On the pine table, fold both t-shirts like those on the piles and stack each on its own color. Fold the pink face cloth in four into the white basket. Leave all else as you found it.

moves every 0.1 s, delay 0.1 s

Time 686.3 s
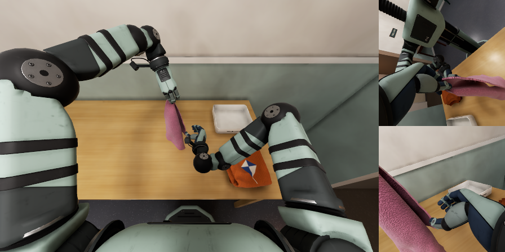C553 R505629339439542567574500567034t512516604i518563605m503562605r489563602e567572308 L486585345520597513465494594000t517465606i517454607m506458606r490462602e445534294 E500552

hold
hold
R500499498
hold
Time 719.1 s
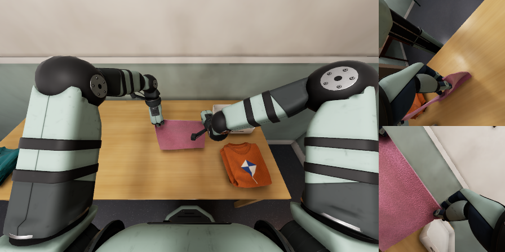C553 R522627351500594534486466593000t513535605i514546606m501541606r490538602e569539297 L464626351500594534483467593000t517465606i517454607m506459606r490462602e454537297 E500552

hold
R500499498
hold
R500499498
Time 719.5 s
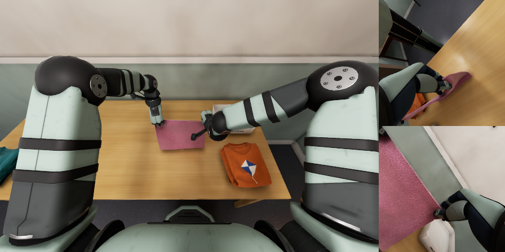C553 R522627350500594534486466593000t513535605i514546606m501541606r490538602e569539297 L464626351500594534483467593000t517465606i517454607m506459606r490462602e454537297 E500552

hold
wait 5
R500500496499500500500 L500499496
R500500493 L500499493499500500500
R500499490498500500500 L499499489497500500500
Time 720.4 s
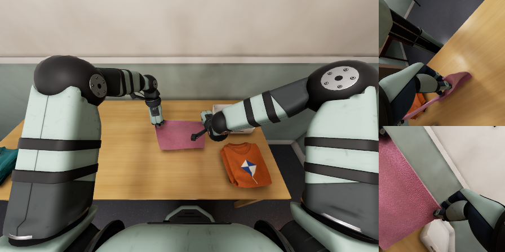C553 R522627349500594533486467593000t513535605i514546606m501541606r490538602e569539296 L464626350500594533483467593000t517465606i517454607m506459606r490462602e454537296 E500552

R500499487497500500500e503500499 L499499486496499500500
R500499485495500500500 L500500484496499500500
R500500485495500500500 L500500484496500501500
R500500485495500500500 L500501484496500501500
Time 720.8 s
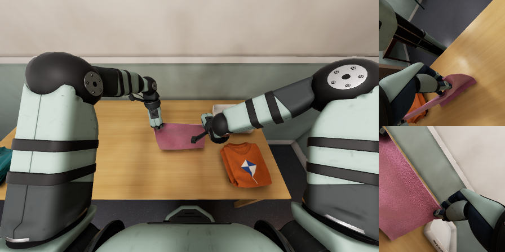C553 R522627344500596528486473595000t513535605i514546606m501541606r490538602e570537295 L464626344500596528482472595000t517465606i517454607m506459606r490462602e454535295 E500552

R500502485495500499500 L500501484495500500500
R500502486496500499500 L500501484495500500500
R500502486496500500500 L499502485495500500500
R500502486495500500500 L499503486495500500500
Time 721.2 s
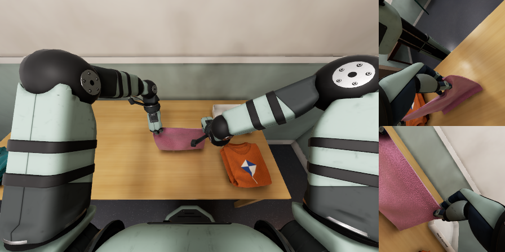C553 R522628338500598521486479597000t513535605i514546606m501541606r490538602e569536295 L464627338499598521482479596000t517465606i517454607m506459606r490462602e454534294 E500552

R500504487495500500500 L500504486495500500500
R500507488495500500500 L500507486495500500500
R500509488494500500500 L500509487495500500500
R500510488494500500500 L500511487495500500500
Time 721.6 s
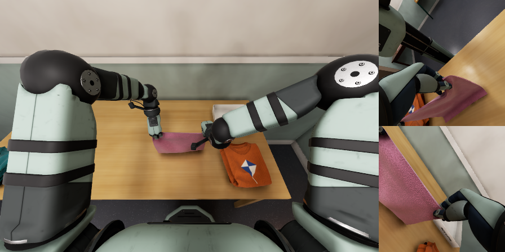C553 R522631333500599514486487598000t513535605i514546606m501541606r490538602e569536295 L464630332500599514482486597000t517465606i517454607m506459606r490462602e454535295 E500552

R500511489495500500500 L500511487495500500500
R500512488495500500500 L500511487495500500500
R500511488495500500500 L500510487495500500500
R500510488495500500500 L500510487495500500500
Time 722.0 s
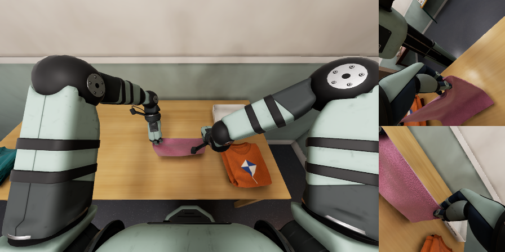C553 R522636329500600506486494599000t513535605i514546606m501541606r490538602e568538296 L464635327500600507482493598000t517465606i517454607m506459606r490462602e454538297 E500552

R500510488496500500500 L500510487495500500500
R501510488496500500500 L500510488495500500500
R501510488495500500500 L499510488495500500500
R500510489495500500500e503509505 L499510488496500500500
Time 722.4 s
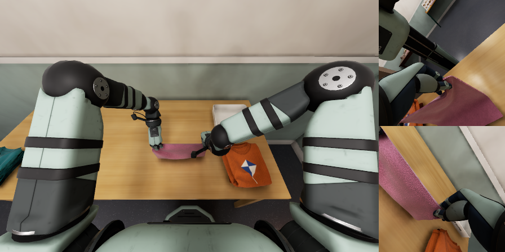C553 R522641323500600499486501599000t513535605i514546606m501541606r490538602e568540298 L464640322500600499482501598000t517465606i517454607m506459606r490462602e453541299 E500552

R500510489496500500500 L500510487496500500500
R500510489496500500500 L500510488496500500500
R500510488496500500500 L500510488496500500500
R500510488496500500500 L500511488496500500500
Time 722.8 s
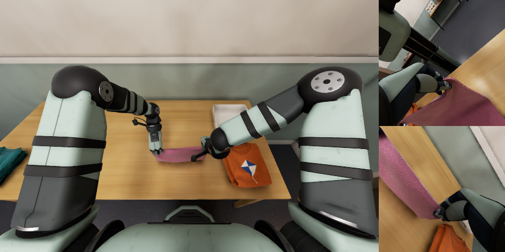C553 R522646319500600493486507599000t513535605i514546606m501541606r490538602e568543299 L464645317500600493482507598000t517465606i516454607m506459606r490462602e453544301 E500552

R500511488495500500500 L500511488495500500500
R500511489495500500500 L500510489495500500500
R500511489496500500500 L500510489496500500500
R500510489496500500500 L500510489496500500500
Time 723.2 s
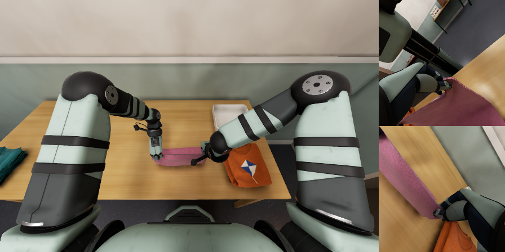C553 R522650314500599486486514598000t513535605i514546606m501541606r490538602e567546301 L464649312500599487482513598000t517465606i516454607m506459606r490462602e453547302 E500552

R500509490496500500500 L500510489496500500500
R501507492 L500507492
R501505495498500500500 L500505495498500500500
R500502497 L500502497
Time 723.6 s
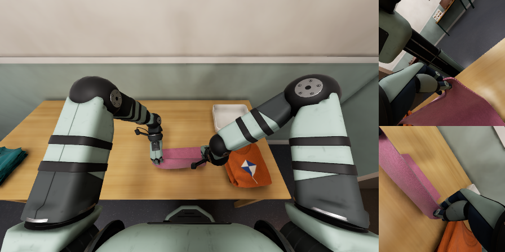C553 R522653312500598483486517598000t513535605i514546606m501541606r490538602e567548302 L464652310500599483482517597000t517465606i516454606m506459606r490462602e454551304 E500552

hold
hold
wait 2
R500501499 L500501499
R500504500 L500504500
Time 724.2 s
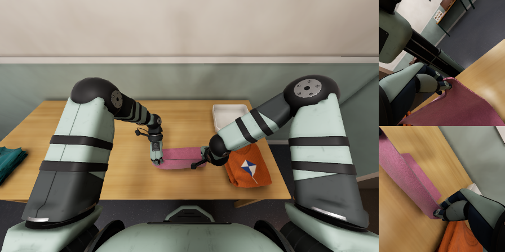C553 R522654312500598482486518597000t513535605i514546606m501541606r490538602e566549302 L464653310500598483482517597000t517465606i516454607m506459606r490462602e453551304 E500552

R500509501 L499509501
R500512502 L499512502
R500513504 L500513503
R500513505 L500513503
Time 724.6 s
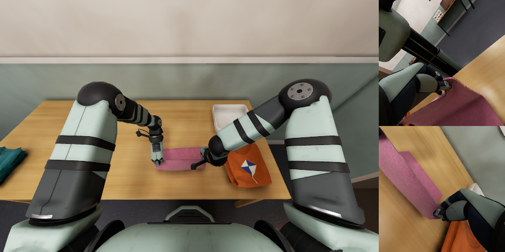C553 R522658313500598482486518597000t513535605i514546606m501541606r490538602e566553304 L464657311500598482482517597000t517465606i516454607m506459606r490462602e454556306 E500552

R500513505 L500513503
R500513505501500500500 L500513504
R501512506 L500513505
R500512506e504515504 L500512506
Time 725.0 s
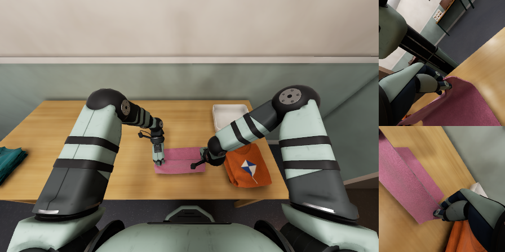C553 R522664316500599483486517598000t513535605i514546606m501541606r490538602e566558306 L464663313500598482483517597000t517465606i516454607m506459606r490462602e454562307 E500552

R500511508 L500511506
R500511508 L500511507
R500510509 L500511508
R500510510 L500510509
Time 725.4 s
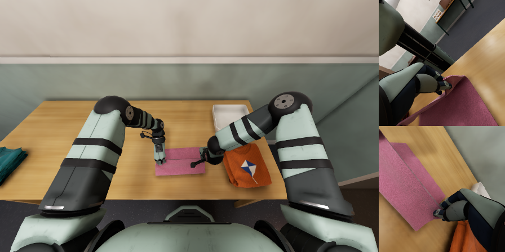C553 R522669320500599483486517598000t513535605i514546606m501541606r490538602e567563307 L464668317500598482482517597000t517465606i516454607m506459606r490462602e453568309 E500552

R500509511 L500509510
R500509512 L500510510
R500509512 L500509510
R500509511 L500509511
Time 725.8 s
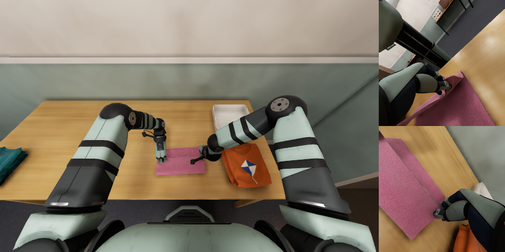C553 R522674325500598483486517598000t513535605i514546606m501541606r490538602e567566307 L464673322500598482483517597000t517465606i516454607m506459606r490462602e452575309 E500552

R500508512 L500508511
R500507512 L500508510
R501507512 L500507511
R500506512 L500507511
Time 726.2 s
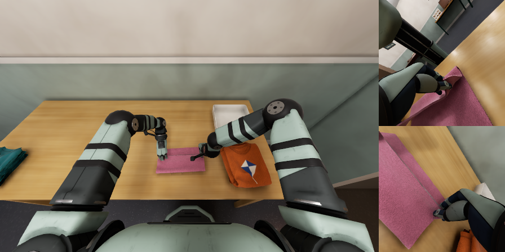C553 R522677331501598483486517598000t513535605i514546606m501541606r490538602e567569308 L464676327500598482483517597000t517465606i516454606m506459606r490462602e452583309 E500552

R500506513 L500506512
R500506513 L500506512501500500500
R500507512 L500507511
R500507512501500500500 L500508510
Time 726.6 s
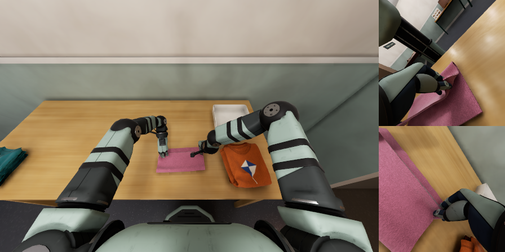C553 R522680336501598483486517598000t513535605i514546606m501541606r490538602e566572308 L464679333499599483483517597000t517465606i516454606m506459606r490462602e452592308 E500552

R500507511 L500508510501500500500
R501507509501500500500 L500507508e508528491
R500505506 L500505505501500500500e508524491
R500504504501500501500 L501502502501500500500e505521492
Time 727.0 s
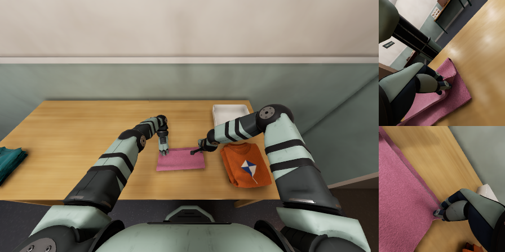C553 R522683340500599484486516598000t513535605i514546606m501541606r490538602e564574308 L464682337500599484482516597000t518465606i516454606m506459606r490462602e454602305 E500552

L500501500
hold
hold
hold
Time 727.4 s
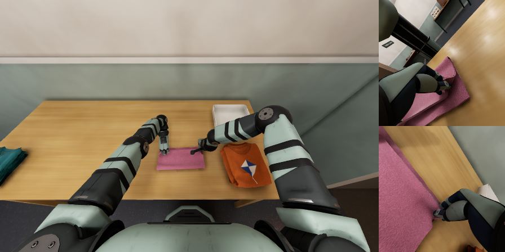C553 R522684341500599484486515598000t513535605i514546606m501541606r490538602e565575309 L464683337500599484483515597000t518465606i516454606m506459606r490462602e455607303 E500552

hold
hold
R500499500
hold
R500499500
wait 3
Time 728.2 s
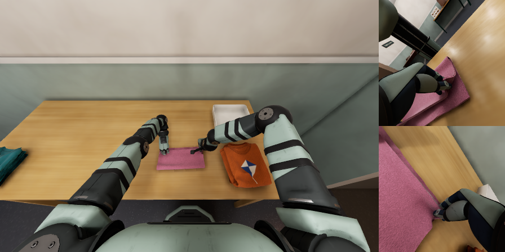C553 R522683341500599484486515598000t513535605i514546606m501541606r490538602e565575309 L464683337500599484483515597000t518465606i516454606m506459606r490462602e455607303 E500552

hold
L500497496e497492505
R500498499 Le496488507
Re502504499 Le496489507
Re503504499 Le497493506
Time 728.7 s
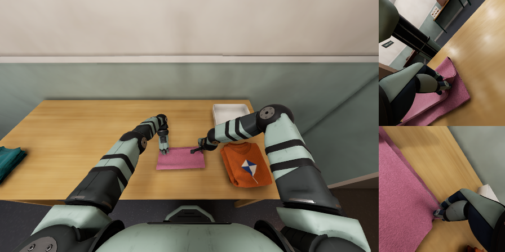C553 R522681341500599484486515598000t513535605i514546606m501541606r490538602e565573308 L464680337500599484483515597000t518465606i516454606m506459606r490462602e454600306 E500552

Re503505499 Le497495506
Re503505498 Le497496505
Re503505498 Le497498504
Re503506498 L499498499e498500503
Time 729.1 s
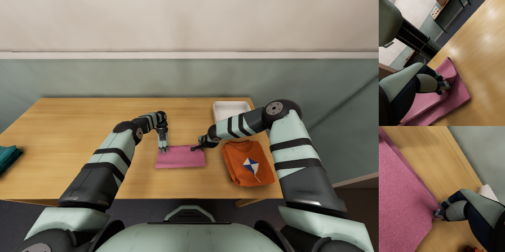C553 R522672341500599484486515598000t513535605i514546606m501541606r490538602e567566307 L464672337500599485482515597000t518465606i516454606m506459606r490462602e452588308 E500552

Re503506497 Le498501502
Re503507497 Le498503502
Re503507496 Le497504501
R500499498e503507496 Le498504500
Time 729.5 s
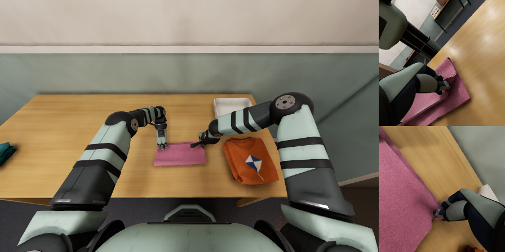C553 R522663341500599484486515598000t513535605i514546606m501541606r490538602e568560306 L464663337500599485482515597000t518465606i516454606m506459606r490462602e451578309 E500552

Re502507496 Le498505500
Re502507496 Le498506500
Re502507497 Le498507499
R501500499e501507497 L500500498e499507499
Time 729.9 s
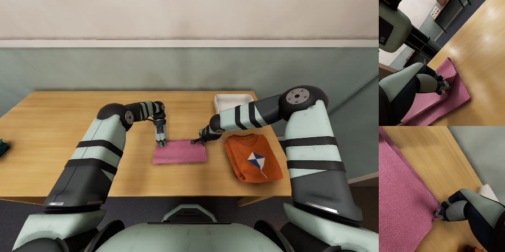C553 R522656341500599484486515598000t513535605i514546606m501541606r490538602e570554304 L464655337500599485482515597000t518465606i516454606m506459606r490462602e451572309 E500552

R501500499500500499500e500505498 Le499506500
Re500505499
hold
R500500499
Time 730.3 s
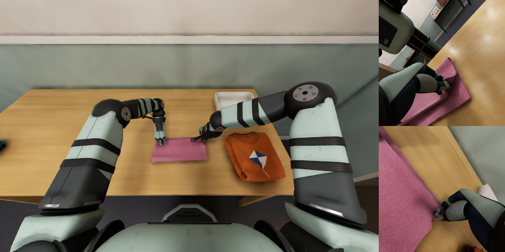C553 R522653341500599484486516598000t513535605i514546606m501541606r490538602e570553303 L464652337500599484482515597000t518465606i516454606m506459606r490462602e450569309 E500552

L500500499
hold
hold
hold
R500500501501500500500 L500500500502500500500
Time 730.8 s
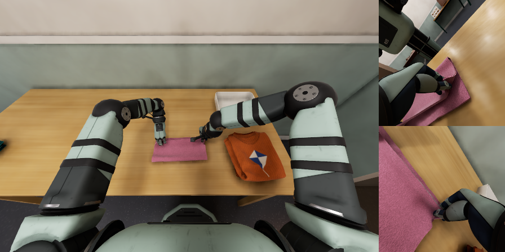C553 R522654341500599484486515598000t513535605i514546606m501541606r490538602e570553303 L464653337500599484482515597000t518465606i516454606m506459606r490462602e450570309 E500552

R500500503502500501500 L500500502
R500501503503500501500 L500500503502501500500
R501501503 L500501503502501500500
R500500501501500500500 L500500502502500500500
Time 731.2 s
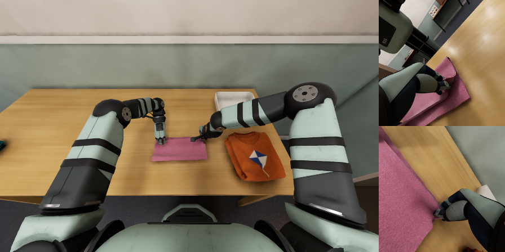C553 R522654343500599487486513598000t513535605i514546606m501541606r490538602e570554304 L464653339500599487483512598000t518465606i516454606m506459606r490462602e451570309 E500552

hold
hold
R500500499
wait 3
R500500499
hold
hold
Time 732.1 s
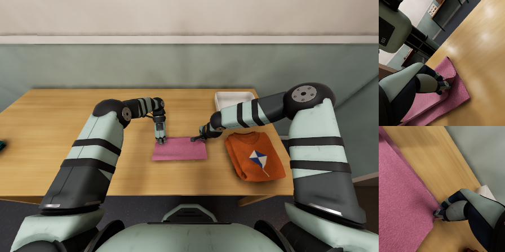C553 R522654343500599488486512598000t513535605i514546606m501541606r490538602e570554304 L464653339500599488483512598000t518465606i516454606m506459606r490462602e451570309 E500552

hold
R500500500501500500500t502521491i502486495m502494497r500502500 L500500499t498475490i500514494m498507496r500498500
Rt500507496i503497498m502503498r499508501 L500500500501500500500t496491496i501503498m498498498r499492501
R500499502501500500500t499490499i503511500m500514500r499517501 L500500502502500500500t495509499i501491499m499487500r499484501
R500499503502500500500t499485499i502514499m501517499r499518500 L500499503t495517499i501485500m500484500r500482501
R500499503t498483500i501514499m501517500r501512499 L500499503502500500500t495520498i500488498m500483500r501488499
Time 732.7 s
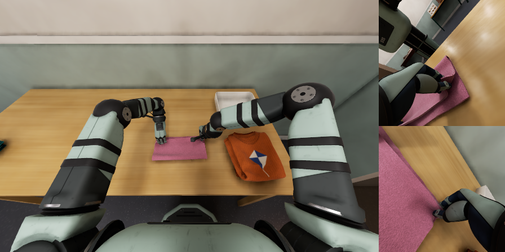C553 R522654344500599490486510598011t513529604i517553606m502552605r489552603e570554304 L464653340500599490483510598009t514470605i518446606m504450605r489448603e451570309 E500552

R500500503502500500500t499489500i501507499m501509499r501508499 L500500503502500500500t498513499i500493499r501492499
R500499504503500500500t500496500i500502500m501503500 L500500503502500500500t499504500i500499499m500495500
R500499504 L500500503502500500500
R500499504502500500500 L500499503502500500500t500499500
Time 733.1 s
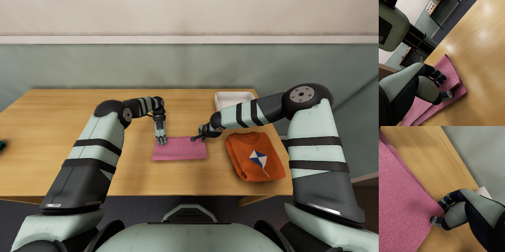C553 R522654346500600492486507599029t513518604i518560605m503560605r490560602e570554304 L464653342500600492483508598030t512482604i518440605m504440605r490441602e451571309 E500552

R500500503502501500500 L500499503502500500500
R500500503502500500500 L500499502502500500500m500501500
L500500501
R500499500501500500500
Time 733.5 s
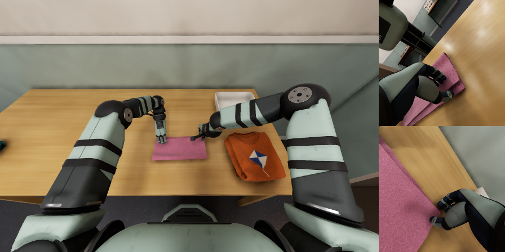C553 R522654348500600495486505599029t513518604i517560605m504560605r490560602e569555304 L464653344500600495483505598029t512481604i518440605m504440605r490440602e451571309 E500552

hold
R500499499
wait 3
R500498499
hold
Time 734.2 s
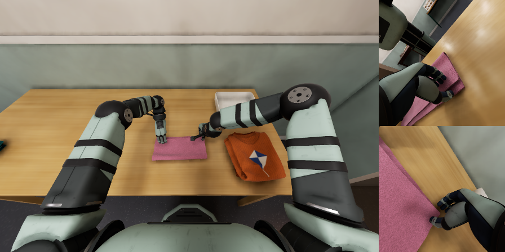C553 R522654348500600495486505599029t513518604i517560605m504560605r490560602e569555304 L464653344500600495483505598028t512481604i518440605m504441605r490440602e451571309 E500552

hold
hold
R500499501501500500500 L500499501501500500500
R500499504502500500500 L500499504502500500500
R500500507503500500500 L500499507504500500500
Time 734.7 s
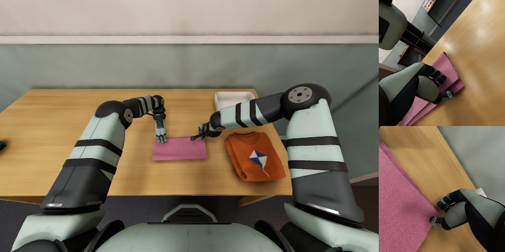C553 R522654349500600497486503599029t513518604i517560605m504560605r490560602e569555304 L464653345500600496483504598028t512481604i518440605m504441605r490440602e451571309 E500552

R500500510504500500500 L500499509505500500500
R500499511505500500500 L500498510506500500500
R500498511506500500500 L500497510506500500500
R500497509506500500500 L500495509506500500500
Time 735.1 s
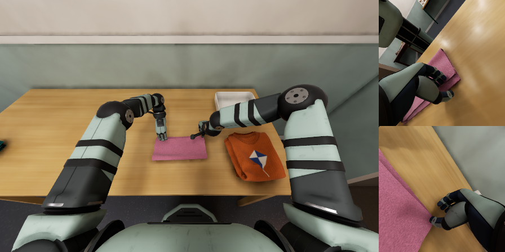C553 R522654354500600503486497599029t513518604i517560605m504560605r490560602e568556304 L464653350500600504483496598028t512481604i518440605m504441605r490440602e452571309 E500552

R501495508505500500500 L500493508505500500500
R500491507505500500500 L500490507504500500500
R500486507505500500500 L500487506504500500500
R499484504504500500500 L500485504505500500500
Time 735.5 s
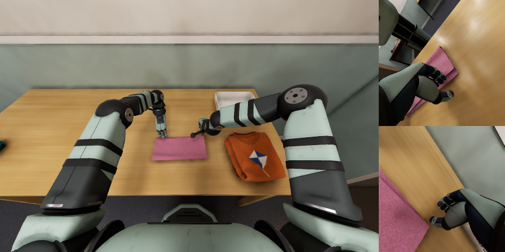C553 R522651357500599510486490599029t513518604i517560605m504560605r490560602e568555304 L464649354500599510483490598028t512481604i518440605m504441605r490440602e452569308 E500552

R500484502504500500500 L500484501504500500500
R500485500503500500500 L500484500503500500500
R501486499502500500500 L500486498502500500500
R500486499 L500486498
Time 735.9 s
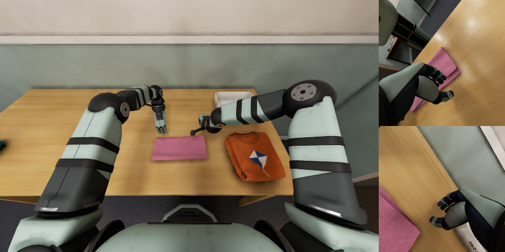C553 R522645359500599514486486598029t513518604i517560605m504560605r490560602e569551303 L464643355500599515483486597028t512481604i518440605m504441605r490440602e452562307 E500552

R500485499501500500500 L500485499501500500500
R500485499 L500485499501500500500
R500486498501500500500 L500486498501500500500
R500486499502500500500 L500486498501500500500
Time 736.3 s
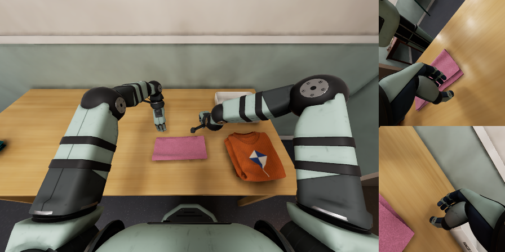C553 R522639359500599516486484598029t513518604i517560605m504560605r490560602e570547301 L464638355500599516483484597028t512481604i518440605m504441605r490440602e452557306 E500552

R500487499e503497497 L500487498501500500500
R500489499 L500489498501500500500
R500493498 L500493498
R500496499 L500496499
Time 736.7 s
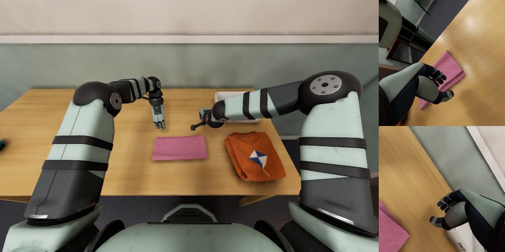C553 R522634359500599517486483598029t513518604i517560605m504560605r490560602e571545299 L464633355500598517483483597028t512481604i518440605m504441605r490440602e451554305 E500552

hold
hold
R500499499
Ri500501500m500501500r500501500
R500499497500498500500 L498498498500499500500
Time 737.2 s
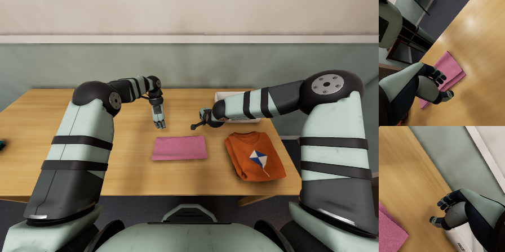C553 R522634359500599517486483598029t513518604i517560605m504560605r490560602e571544299 L464633355500599517483483597028t512481604i518440605m504441605r490440602e451554305 E500552

R499499495500496500500 L496497498500497499500
R499499493500492499500 L493496497500493499500
R498500492499488499500 L491496497499491499500
R499501490498486499500 L489496496499489499500
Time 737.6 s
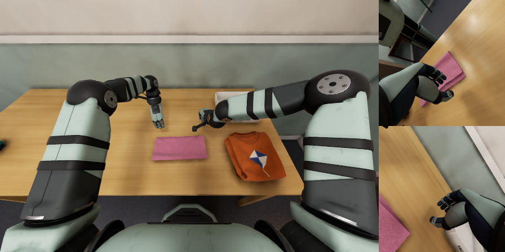C553 R521634357499599516475484596030t513518604i517561605m504561605r490561602e574544298 L461632354500599517474484595028t512481604i518440605m504441605r490440602e448552305 E500552

R499501490498485500500 L489495496499489498500
R498501490498485500500 L489494496499489498500
R498501489498485499500 L488495495498488499500
R498501489498484499500 L488496495498488499500
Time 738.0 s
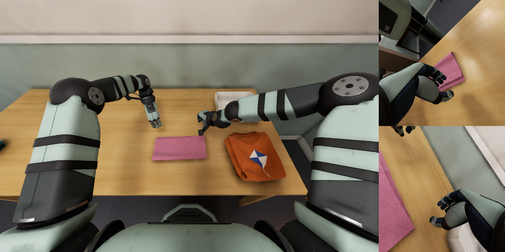C553 R520635352497599512453488587030t513518604i517561605m504561605r490561602e580544296 L456630353499599514457487589028t512481604i518440605m504441605r490440602e441551303 E500552

R498502490499484499500 L488496495499488498500
R499503490498485499500 L488495495499488498500
R499503490498485499500 L487496494499488498500
R499502490498485500500 L487497494498489499500
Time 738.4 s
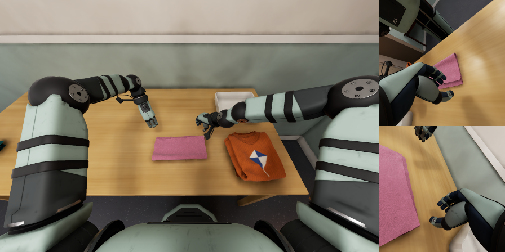C553 R520636349496599509437490577030t513518604i517561605m504561605r490561602e585545295 L452628351500599513443489582028t512481604i518440605m504441605r490440602e434549301 E500552

R499503490498484500500 L487497494498489499500
R499504491498485499500 L488497494499489499500
R499504491498485499500 L488497494499488498500
R499504490498485499500e504507502 L487498494499488498500
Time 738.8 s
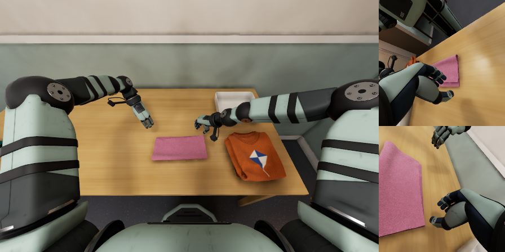C553 R519638345495600505421493561030t513518604i517561605m504561605r490561602e587547295 L446628349500599510430492571028t512481604i518440605m504441605r490440602e428547298 E500552

R499504490499485499500 L487499494499488499500
R499504491499486499500 L488499493498487499500
R499505491499487499500 L488499493498485499500
R499506491500488499500 L487499493498485499500
